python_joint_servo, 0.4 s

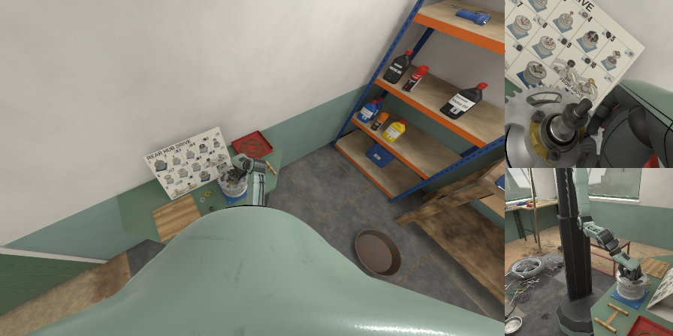R joints 6 5 95 26 -67 -40, 607 44 142, 7 4 -100, 86 51 8, 0, tips 22 43 128, 24 70 131, 8 53 80, -14 49 72. Torso joints 827. Base. Head -3 58. Camera 99 -4 992, 53 -3 -85, -5 -100 0
arm.servo_j([0.106, 0.094, 1.650, 0.446, -1.167, -0.693])
arm.gripper.move(0.000)
arm.move_thumb(0.022, 0.043, 0.128)
arm.move_index(0.024, 0.070, 0.131)
arm.move_middle(0.008, 0.053, 0.080)
arm.move_ring(-0.014, 0.049, 0.072)
torso.move(0.827)
base.move(0.000, 0.000, 0.000)
head.move(-0.055, 1.013)

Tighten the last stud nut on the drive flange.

arm.servo_j([0.000, 0.025, 1.729, 0.137, -1.040, -0.207])
arm.move_thumb(0.023, 0.051, 0.125)
arm.move_index(0.026, 0.060, 0.126)
arm.move_middle(0.008, 0.054, 0.077)
arm.move_ring(-0.014, 0.050, 0.069)
